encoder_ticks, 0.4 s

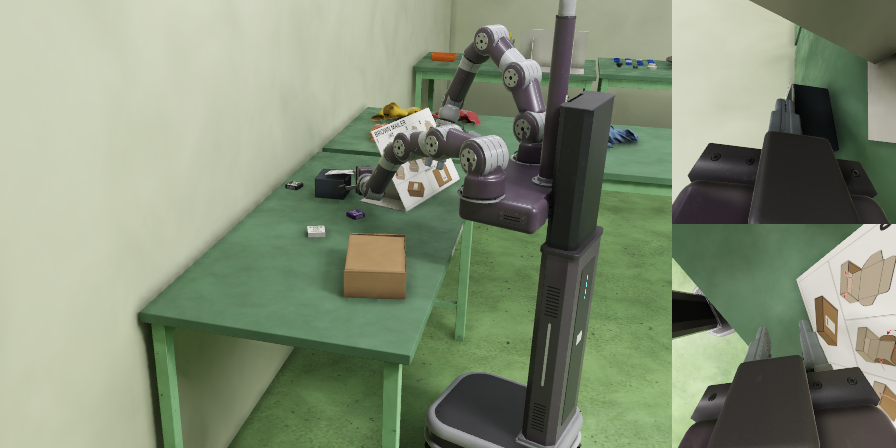R joints 20 25 18 110 39 38 -132, 415 -225 160, 7 38 -92, 98 -19 0, 40. L joints -23 90 5 50 -25 -53 -77, 686 -159 95, 73 -68 -6, -4 5 -100, 0. Torso joints 733. Base. Camera -710 2033 965, 52 -77 -38, -83 -56 0
2272,2337,2251,3294,2490,2476,545,40,1786,3070,2103,2612,1763,1443,1177,0,733,0,0,2048

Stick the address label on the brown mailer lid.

2272,2338,2250,3293,2490,2477,546,40,1810,2906,2170,2777,1754,1376,1157,1,733,0,0,2048
